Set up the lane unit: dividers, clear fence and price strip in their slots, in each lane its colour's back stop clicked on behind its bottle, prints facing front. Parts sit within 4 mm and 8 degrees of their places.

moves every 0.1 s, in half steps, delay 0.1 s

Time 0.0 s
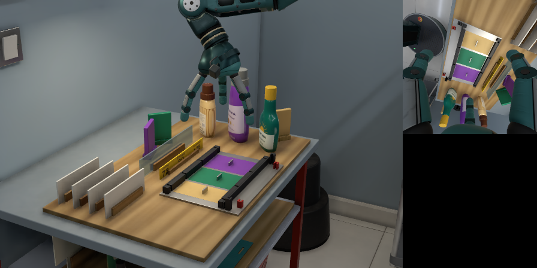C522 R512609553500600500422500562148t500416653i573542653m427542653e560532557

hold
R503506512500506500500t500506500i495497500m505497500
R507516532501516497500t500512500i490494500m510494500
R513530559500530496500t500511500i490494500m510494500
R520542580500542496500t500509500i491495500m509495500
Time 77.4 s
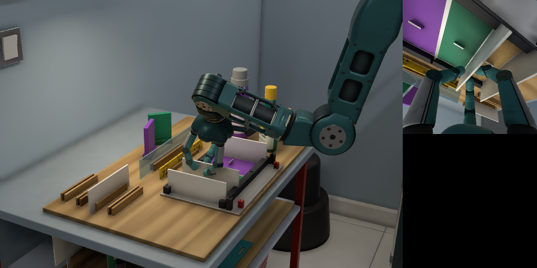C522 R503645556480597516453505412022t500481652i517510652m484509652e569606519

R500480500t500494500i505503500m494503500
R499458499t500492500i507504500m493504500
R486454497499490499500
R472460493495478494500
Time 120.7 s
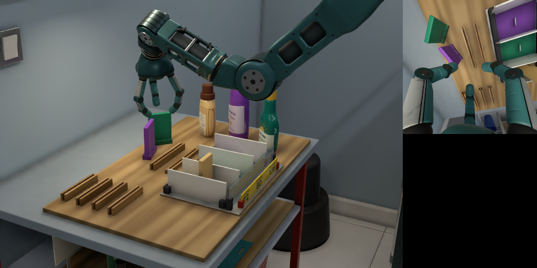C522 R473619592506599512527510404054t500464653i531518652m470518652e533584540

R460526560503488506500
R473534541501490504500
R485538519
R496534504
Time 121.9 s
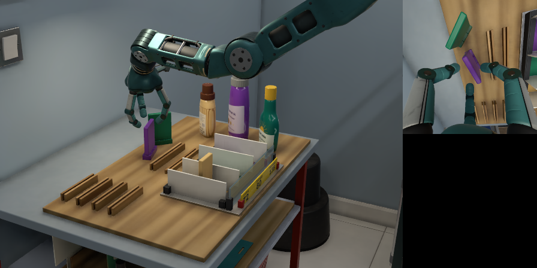C522 R465633604502599513535512407046t500470653i528516652m473516652e527575548

R500532500501500501500t500506500i496498500m504498500
R500520500t500506500i496498500m504498500
R500510500t500506500i496498500m504498500
Rt500506500i496498500m504498500
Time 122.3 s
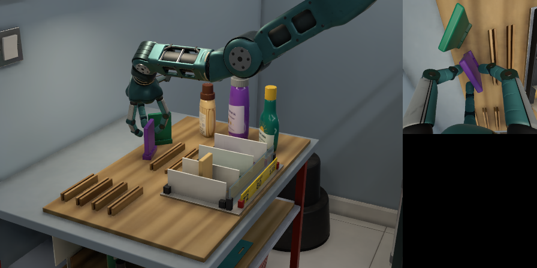C522 R465640604502599514535512407035t500477653i524514652m477514652e527574549

Rt500506500i496498500m504498500
Rt500506500i496498500m504498500
Rt500506500i496498500m504498500
Rt500506500i496498500m504498500
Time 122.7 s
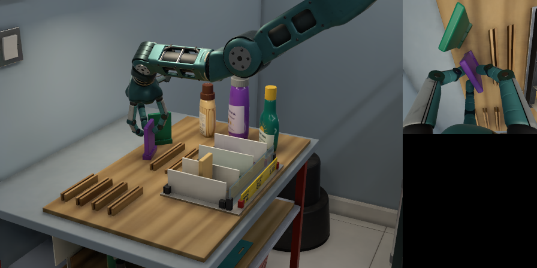C522 R465640604502599514535512407024t500484653i519511652m481511652e527574549

Rt500506500i496497500m504498500
Rt500504500i498499500m504498500
Rt500500499i500500499m504498500
Ri500500499m504498500
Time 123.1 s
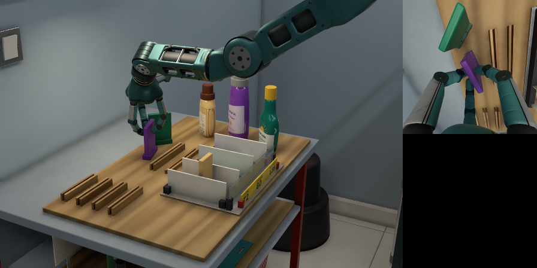C522 R465640604502599514535513407016t500489654i517510653m485509652e527574549

Rm504498500
Rm504498500
Rm505497500
Rm505497500
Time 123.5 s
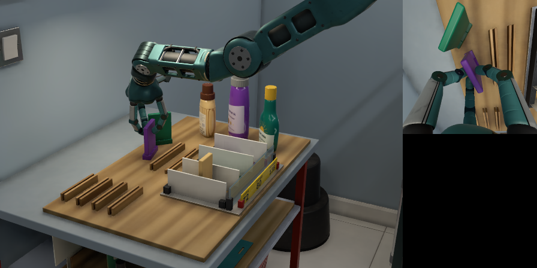C522 R465640604502599514535512407014t500488652i518510653m489507653e527574549

Rm505497499
Rm506497499
Rt500510495i486492493m515491490
Rt500521488i472484482m527484478
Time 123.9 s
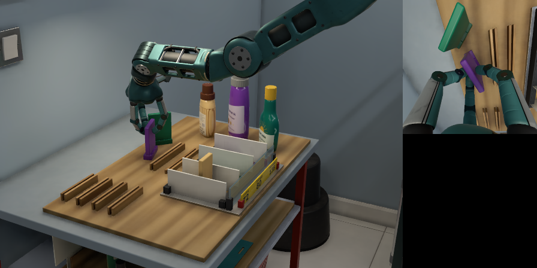C522 R465640604502599514535512407011t500488652i519511653m493504653e527574549

Rt500528480i463478470m534480465
Rt500525482m533481467
hold
Rt500523483
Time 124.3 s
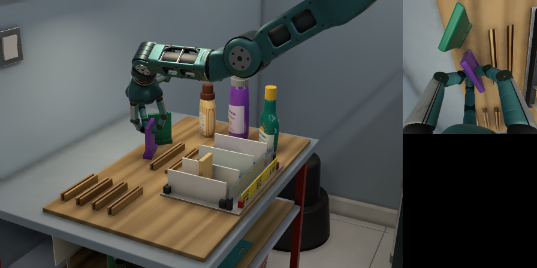C522 R465640604502599514535512407004t500494649i517510652m495503651e527574549

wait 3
R501484499
R504470499
R517464495500506497500
R536462492500512497500
